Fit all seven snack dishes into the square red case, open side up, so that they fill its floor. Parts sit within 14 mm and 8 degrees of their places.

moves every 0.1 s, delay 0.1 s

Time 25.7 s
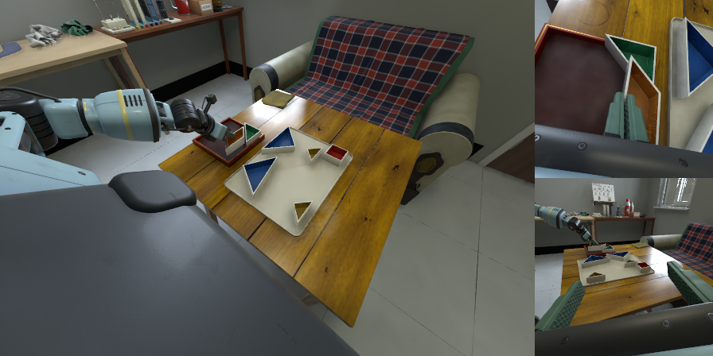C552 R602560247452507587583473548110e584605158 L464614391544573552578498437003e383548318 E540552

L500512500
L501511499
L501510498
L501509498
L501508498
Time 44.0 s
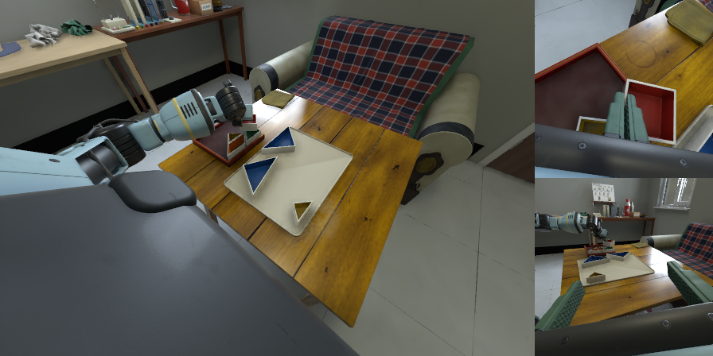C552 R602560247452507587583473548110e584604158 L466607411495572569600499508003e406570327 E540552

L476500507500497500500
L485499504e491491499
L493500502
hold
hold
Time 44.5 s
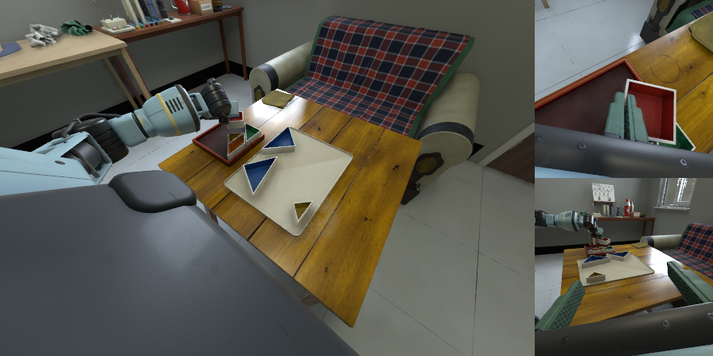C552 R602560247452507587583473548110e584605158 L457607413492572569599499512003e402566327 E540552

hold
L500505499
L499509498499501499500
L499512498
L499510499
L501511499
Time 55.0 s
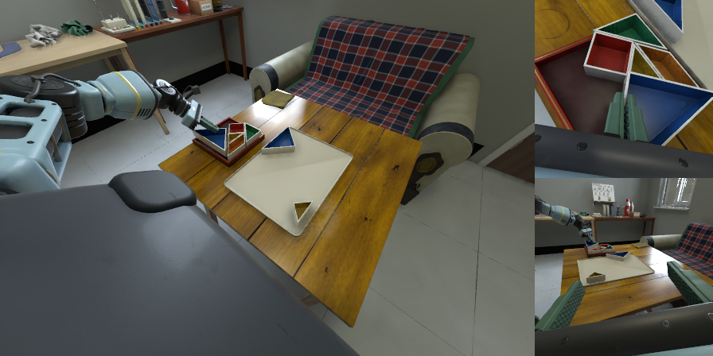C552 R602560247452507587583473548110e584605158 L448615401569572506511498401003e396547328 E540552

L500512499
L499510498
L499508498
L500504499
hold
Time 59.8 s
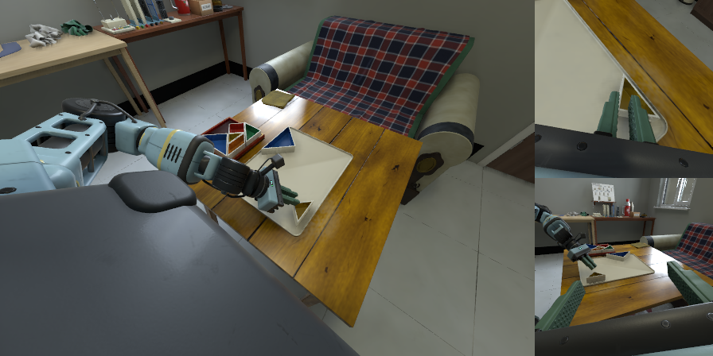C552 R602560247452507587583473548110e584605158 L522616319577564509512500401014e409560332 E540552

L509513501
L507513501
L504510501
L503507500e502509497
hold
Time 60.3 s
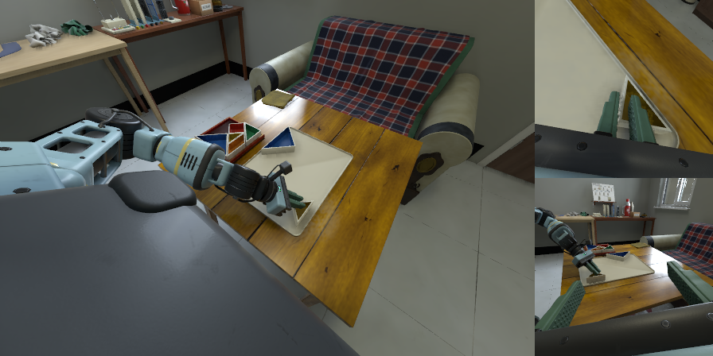C552 R602560247452507587583473548110e584604158 L526622320577564509513499401014e413565332 E540552

hold
L500500500501500500486
hold
hold
hold
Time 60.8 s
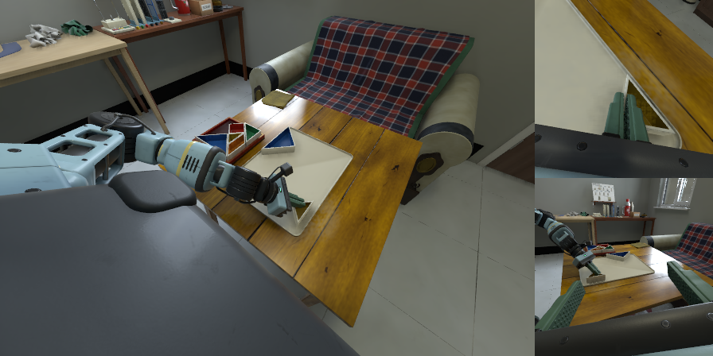C552 R602560248452507587583473548110e583605158 L527623320577564510513500401003e413566332 E540552

hold
hold
L500492500
L499483502500499500500
L495471510500496500500
L489465520500493500500
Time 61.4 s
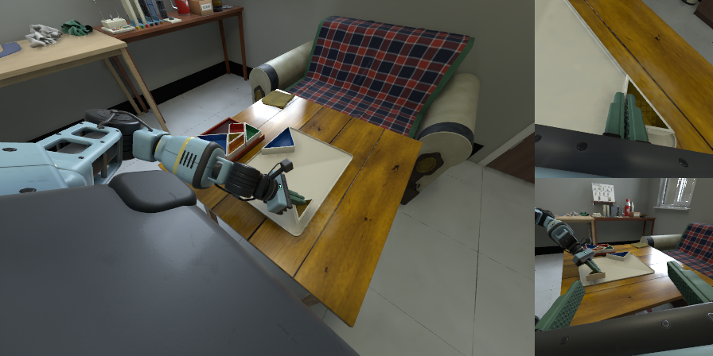C552 R602560248452507587583473548110e583605158 L525616322576564512515500401003e411563332 E540552

L483471531500488500500e482481498
L479483539500483500500e482485496
L477492542499481500500e483491494
L477497543499481499500e485493494
L476500543500480500500
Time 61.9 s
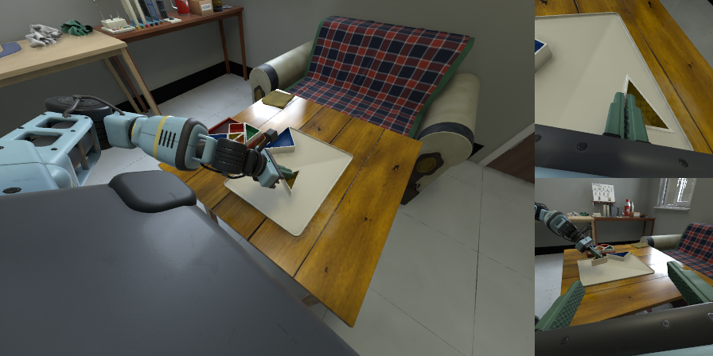C552 R602560247452507587583473548110e584605158 L514607342570564533543499410003e401555330 E540552

L476500543500480500500
L476500542500481500500
L476501542500481500500
L475501541500481500500
L475500541500481500500e498495500
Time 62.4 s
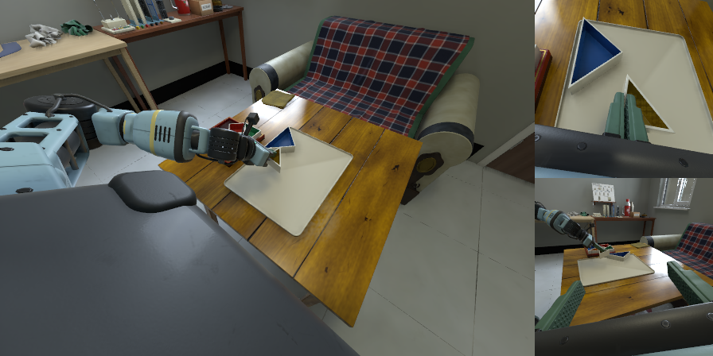C552 R602560247452507587583473548110e584605158 L501607364553564555573499431003e397554328 E540552

L474500541500481500500
L475500542500480500500
L475501541500481500500
L475501540500481500500
L474500540500481500500
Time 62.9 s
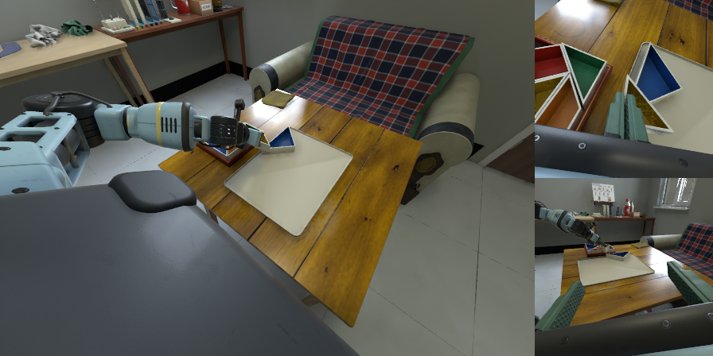C552 R602560247452507587583473548110e584605158 L487607387530564570592499461003e399554329 E540552

L474500540500481500500
L474500540500481500500e511501506
L474500539500481500500e514501507
L474500539500481500500e515503507
L474500539500482500500
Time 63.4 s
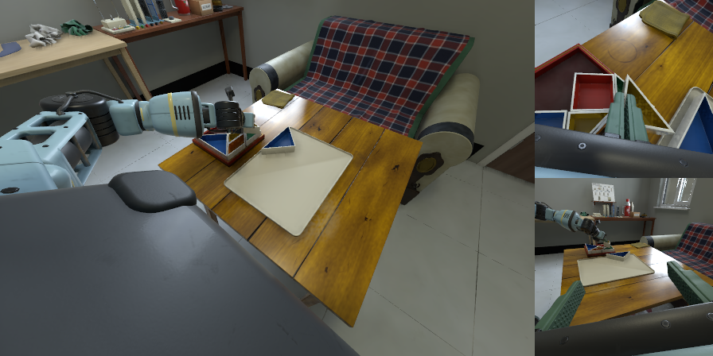C552 R602560247452507587583473548110e584605158 L473608409504564576600499496003e405555332 E540552

L477500536501486500500
L481499531501491500500
L486500522500495500500
L491500514
hold
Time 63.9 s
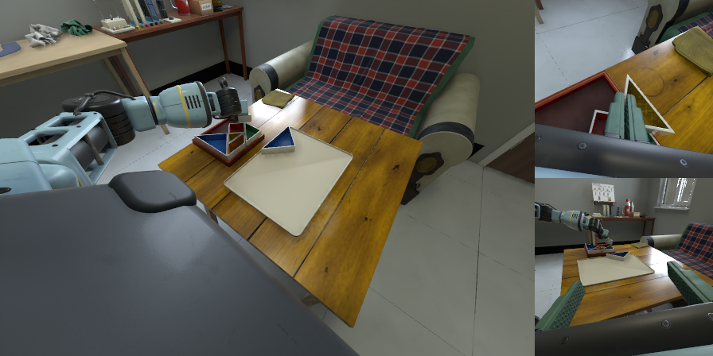C552 R602560247452507587583473548110e584604158 L464608423492564576599498512003e410557333 E540552

L499499502
hold
hold
L494501502
L487502505
L482504507500501501500
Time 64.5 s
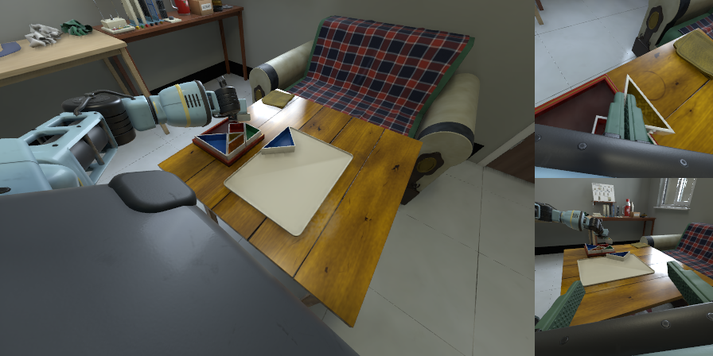C552 R602560247452507587583473548110e584604158 L462608424492564576599498512003e409556333 E540552

L482505507
L487506505
L492508503
L497510501
L500511500
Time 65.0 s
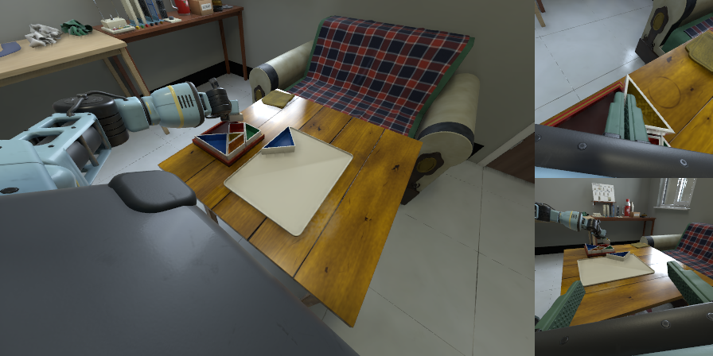C552 R602560247452507587583473548110e584604158 L455611427492564576599499511003e407557332 E540552

L500511500
L500512500
L501512500
L501511500
L501509500e504501501
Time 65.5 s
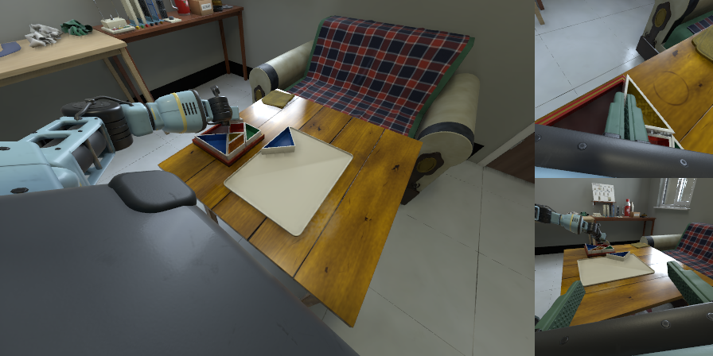C552 R602560247452507587583473548110e584604158 L455618427492564576599499511003e409560332 E540552

L501507500e503500501
L501504501
L500502500
hold
hold
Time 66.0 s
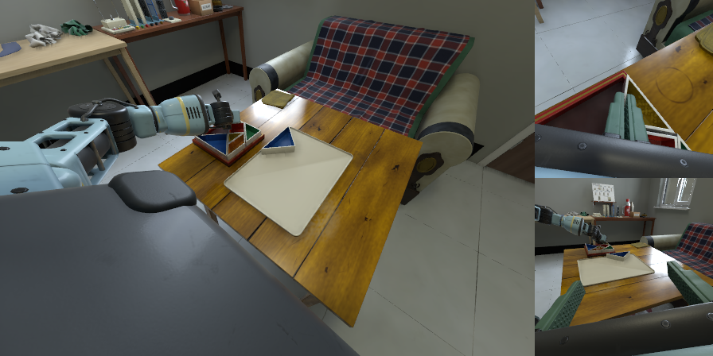C552 R602560247452507587583473548110e584605158 L455620427492564576599499511003e410560332 E540552

hold
hold
hold
L500501500
hold
hold
L500501500500501500511
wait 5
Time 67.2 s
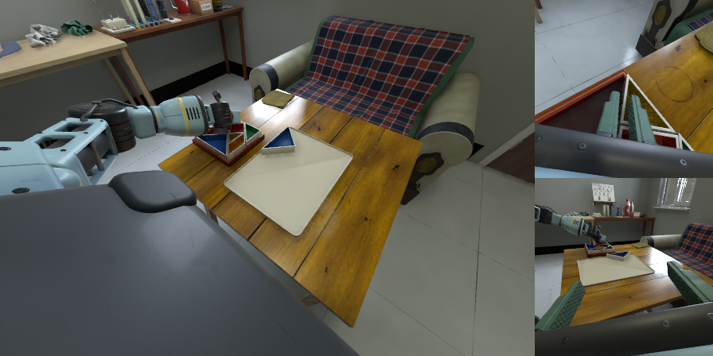C552 R602560247452507587583473548110e584604158 L455621427493564577599499510014e409560332 E540552

L500492500
L501483499
L508473494500504500500
L518469488500509500500
L529478481501514500500
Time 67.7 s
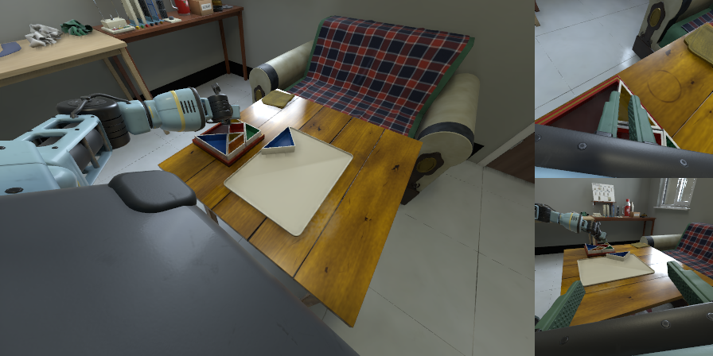C552 R602560247452507587583473548110e584604158 L459610425498564577600499504014e406556332 E540552

L537492475501517500500
L540502472500519500500e495497498
L541504472500520500500e498498499
L541505472501520500500e500501500
L541506471501519500500e503503501
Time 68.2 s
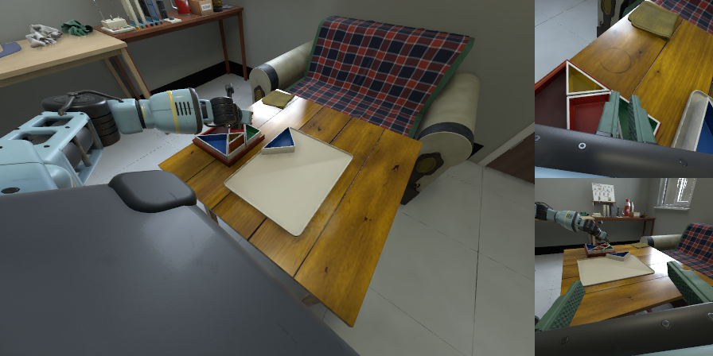C552 R602560248452507587583473548110e584605158 L480610410524563574595500470014e404555331 E540552

L540505471501519500500
L538504472500519500500
L534505475500516500500
L529503479500513499500
L521502484500508499500
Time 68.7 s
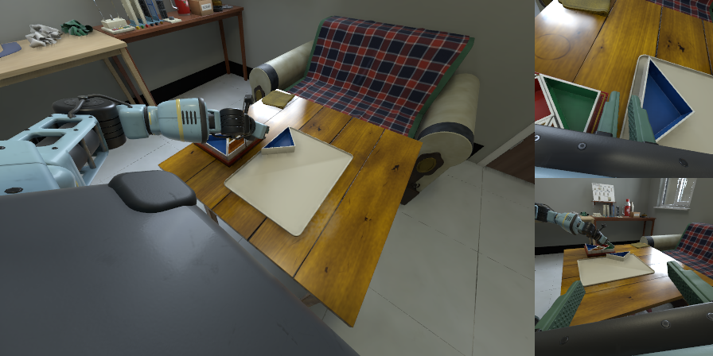C552 R602560247452507587583473548110e584605158 L499612396546562564581500442014e406558332 E540552

L513501490
L506501496500501500500
hold
L500500500
hold
L501501501
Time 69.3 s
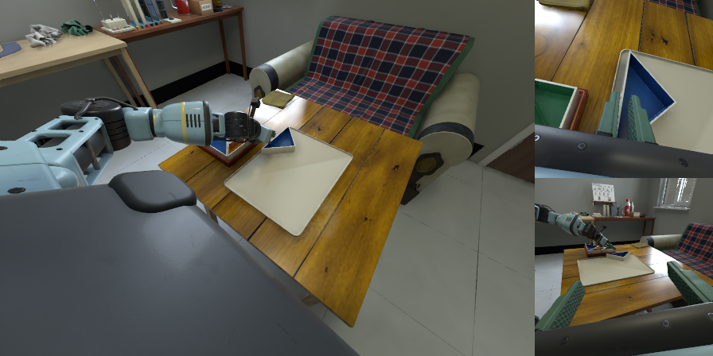C552 R602560247452507587583473548110e584605158 L503612394548562562579500439014e408559332 E540552

L504504505
L508508509e513502505
L510511512499500500500
L511513513
L508516510
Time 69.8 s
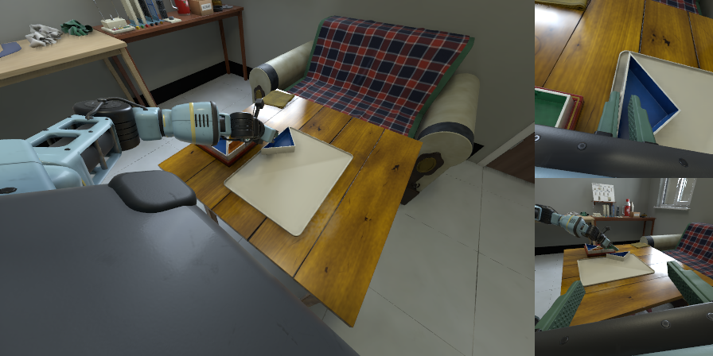C552 R602560247452507587583473548110e584605158 L507617398548562562579499439014e414560334 E540552

L506517506
L503514504500500501500
L502510503
hold
L500502500
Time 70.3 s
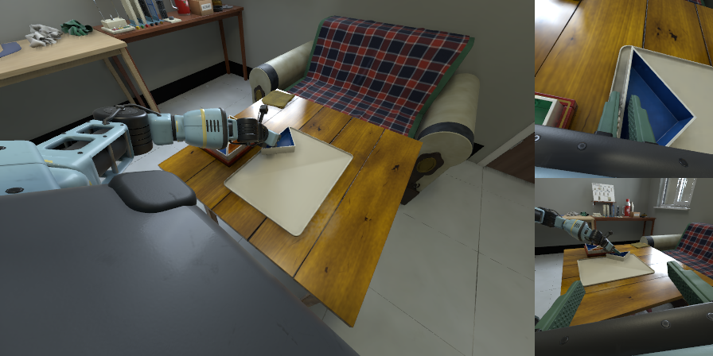C552 R602560247452507587583473548110e584605158 L509623401548563561579499439014e418564334 E540552

hold
hold
L500499500500500500486
hold
hold
hold
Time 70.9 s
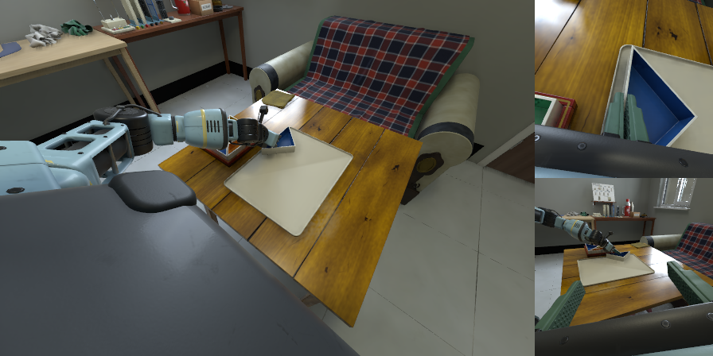C552 R602560247452507587583473548110e584605158 L509623401548563561579499439003e418564334 E540552

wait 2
L500493501
L498484501
L492472502
L482466503
L468471506500500499500
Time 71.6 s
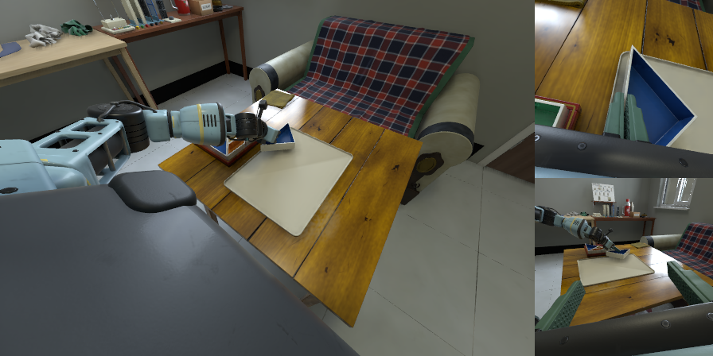C552 R602560247452507587583473548110e583605158 L506615401548563562579500439003e413559334 E540552

L457482508e465479490
L450492510e466481488
L449497510e468484486
L449501510
L449501510
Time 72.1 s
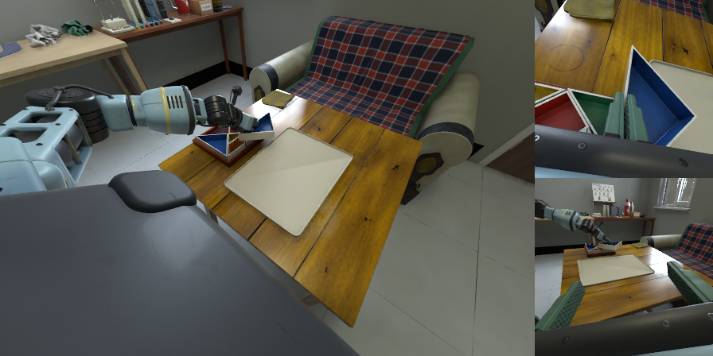C552 R602560247452507587583473548110e584605158 L482608406548562561579499439003e396550328 E540552

L448501510499500499500
L449501509
L452500509
L456501508
L461501508
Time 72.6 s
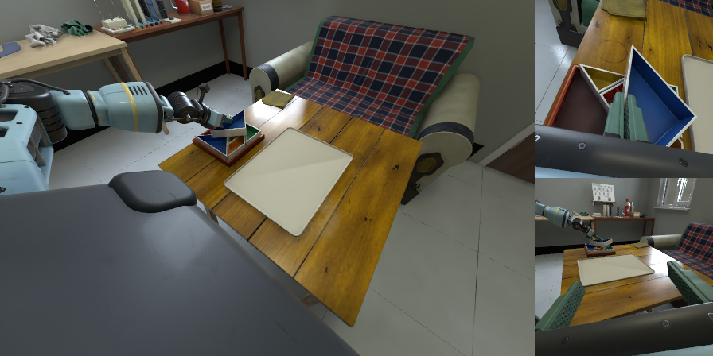C552 R602560247452507587583473548110e584605158 L455609411549562561579498439003e385544320 E540552

L466500507
L475500505
L483500503
L491499502
hold
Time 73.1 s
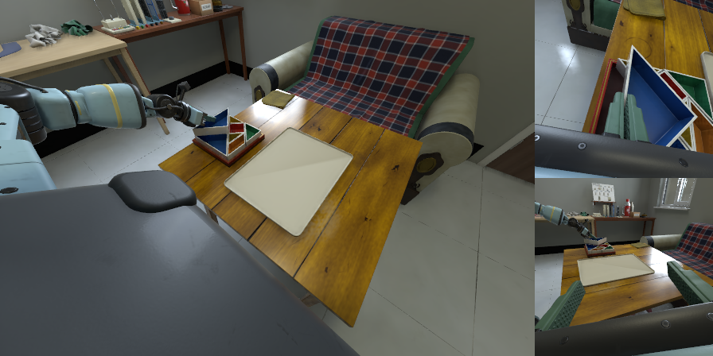C552 R602560247452507587583473548110e584605158 L441609414549562561579498439003e382543318 E540552

hold
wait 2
L500500499
L500501499
hold
L500500499
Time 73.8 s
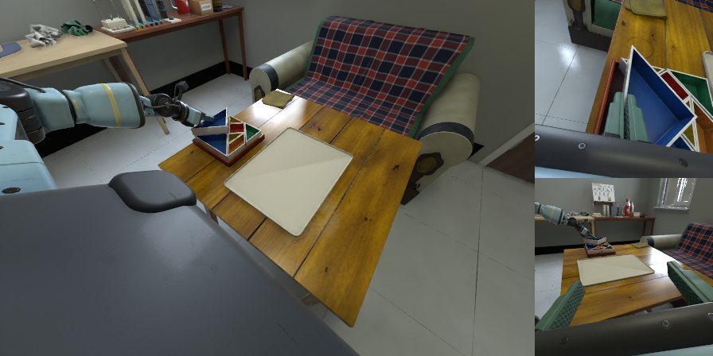C552 R602560247452507587583473548110e584605158 L441609414549562561579498439003e382543318 E540552

hold
hold
L499500507500501500500
L497502513
L497505514500501501500
L497507512
